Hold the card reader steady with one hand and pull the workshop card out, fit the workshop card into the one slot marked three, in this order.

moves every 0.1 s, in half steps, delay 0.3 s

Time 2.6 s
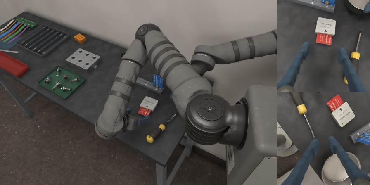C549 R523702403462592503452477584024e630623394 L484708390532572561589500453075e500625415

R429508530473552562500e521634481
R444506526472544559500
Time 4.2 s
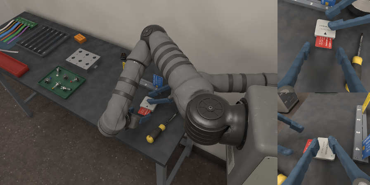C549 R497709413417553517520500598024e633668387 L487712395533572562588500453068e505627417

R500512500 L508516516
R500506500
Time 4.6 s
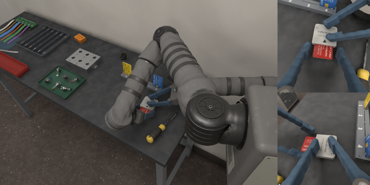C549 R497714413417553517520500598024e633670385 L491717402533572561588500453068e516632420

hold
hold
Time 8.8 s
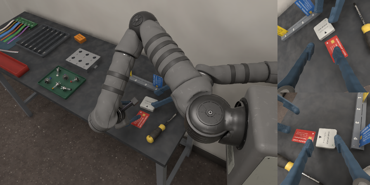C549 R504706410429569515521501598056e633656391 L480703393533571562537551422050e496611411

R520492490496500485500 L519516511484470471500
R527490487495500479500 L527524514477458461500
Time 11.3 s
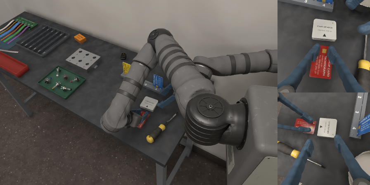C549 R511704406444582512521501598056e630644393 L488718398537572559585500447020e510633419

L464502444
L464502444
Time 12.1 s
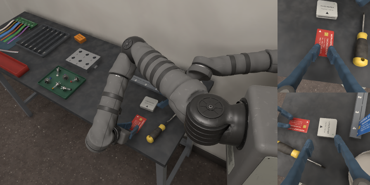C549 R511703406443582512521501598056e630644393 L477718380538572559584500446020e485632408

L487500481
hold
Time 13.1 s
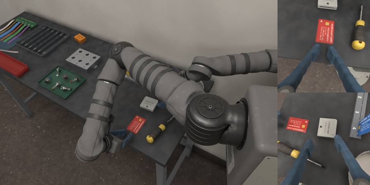C549 R511704406444582512521501598056e630644393 L472717372538572558583500445020e477632402

L568502601501496498500
L560506591
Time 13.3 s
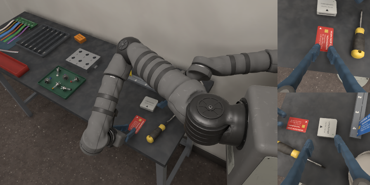C549 R511704406444582512521501598056e630644393 L476715379538572558584500445020e483631406

L541512562
L523518534
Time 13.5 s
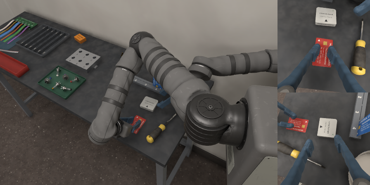C549 R511704406444582512521501598056e630644393 L482715388537572558584500446020e494631413

L506518509
L497514498
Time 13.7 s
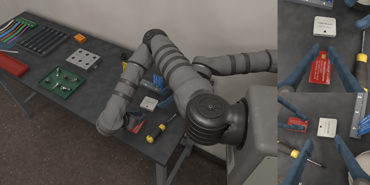C549 R511704406444582512521501598056e630644393 L487716396537572558584500446020e506632418

L492508487
L486504478
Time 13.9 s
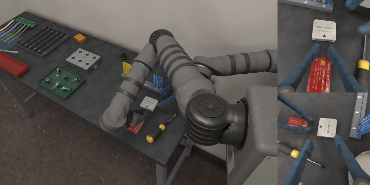C549 R511704406444582512521501598056e630644393 L489717399537572559585500447020e512634419

L479504465
L470504456
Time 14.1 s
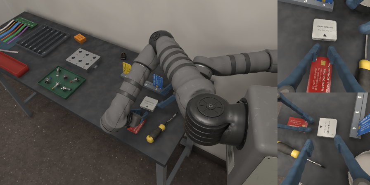C549 R511703406444582512521501598056e630644393 L489718399537571559585500447020e512635419

L470506456497502500500
L473506458
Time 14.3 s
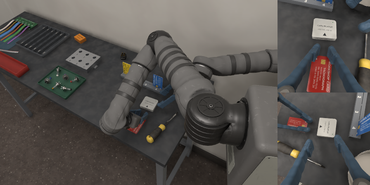C549 R511703406443582512521501598056e631644393 L488718398538571559584500446020e510635419

L473506458499502502500
L472506457
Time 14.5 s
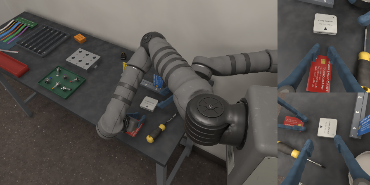C549 R510703406443582512521501598056e630644393 L485718393537571560585500447020e504634417

L473506458499502502500
L474506461e450498474
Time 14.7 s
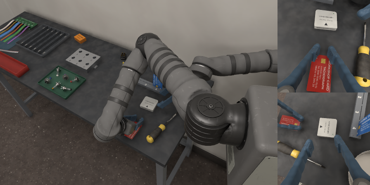C549 R511703406443582512521501598056e630644393 L483718390538571559584500446020e499634415

L475506462
L477506466
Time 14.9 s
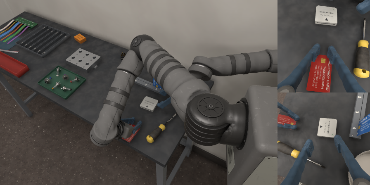C549 R511703406443582512521501598056e630644393 L481718386538571559584500446020e495634413

hold
L493506490
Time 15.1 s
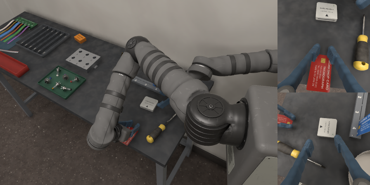C549 R511703406443582512521501598056e630644393 L478718383538571559584500445020e490634410

hold
hold
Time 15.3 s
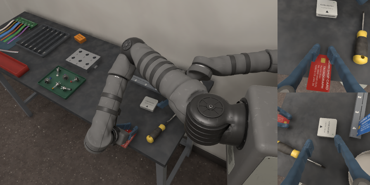C549 R511703406443582512521501598056e630644393 L477718380538571559584500445020e486633408

hold
L500504500
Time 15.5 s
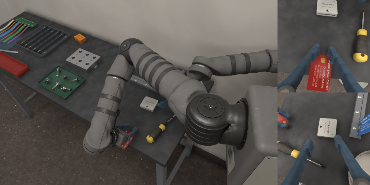C549 R511703406443582512521501598056e630644393 L476718379538572559584500445020e485633407

L500498500
L498490499500502500540
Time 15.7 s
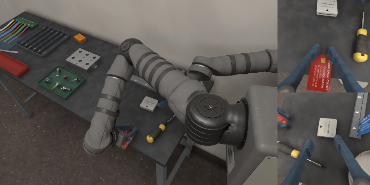C549 R511704406444582512521501598056e630644393 L476718379538572559584500445020e485633407

L487484481500502500540
L471482459500500500540
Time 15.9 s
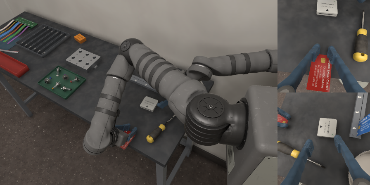C549 R511704406444582512521501598056e630644393 L476718379538572559584500445020e485633407

L452490433500500500540
L444496420500500500539
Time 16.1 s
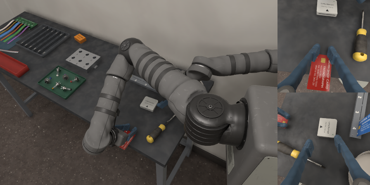C549 R511704406444582512521501598056e630644393 L476717379538572558583500445020e485633407

L457500434
L475500462
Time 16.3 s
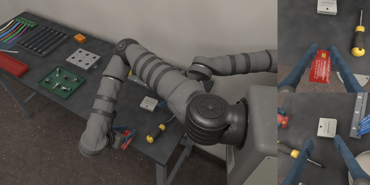C549 R511704406444582512521501598056e630644393 L473716374538572558583500445044e481631405

L491500486
hold
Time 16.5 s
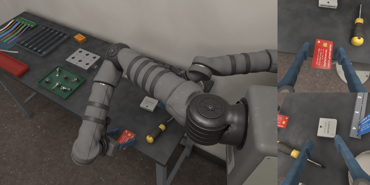C549 R511704406444582512521501598056e630644393 L468715367538572558583500445070e474631399

L498500499
hold
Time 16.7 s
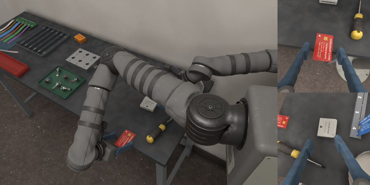C549 R511704406443582512521501598056e630644393 L466715364538572558583500445070e470631395

hold
L500510500
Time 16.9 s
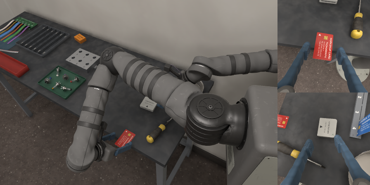C549 R511704406444582512521501598056e630644393 L466715364538572558583500445070e470631395

L500520500
L500524500
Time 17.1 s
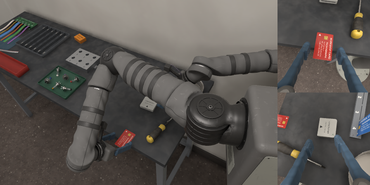C549 R511704406444582512521501598056e630644393 L466715364538572558583500445070e470631395

L500522500
L500514500
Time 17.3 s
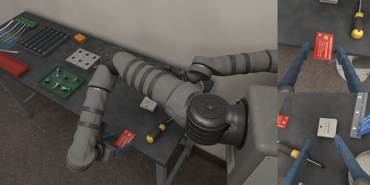C549 R511704406444582512521501598056e630644393 L466716364538572558583501445070e470632395

hold
hold
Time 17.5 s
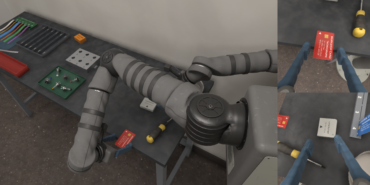C549 R511704406444582512521501598056e630644393 L466719364538572558583500445070e469633394

L500500500500500500479
hold
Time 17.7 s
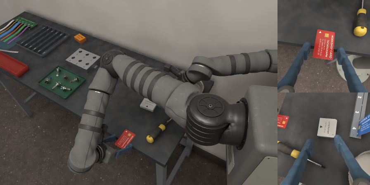C549 R511704406444582512521501598056e630644393 L466720364538572558583500445070e469635394

hold
hold
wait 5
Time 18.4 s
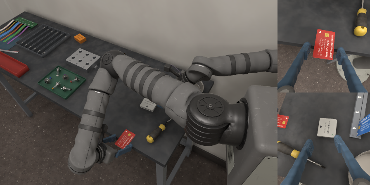C549 R511704406444582512521501598056e630644393 L466720364538572558583500445070e469635394

hold
hold
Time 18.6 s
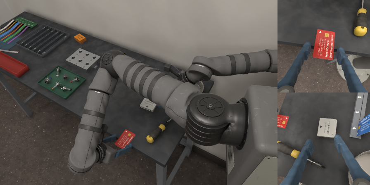C549 R511704406444582512521501598056e630644393 L466720364538572558583500445059e469635394

L500500500500500500495
hold
hold
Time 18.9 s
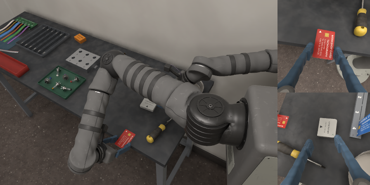C549 R511704406444582512521501598056e630644393 L466720364538572558583500445053e469635394

L503496502
L505488506500502500500
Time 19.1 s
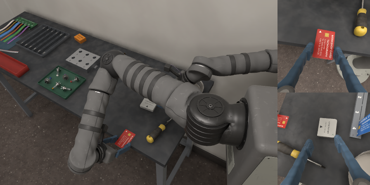C549 R511704406444582512521501598056e630644393 L466720364538572558583500445053e469635394

L511474518502506504500
L519462531506512509500
L526450549516524519500
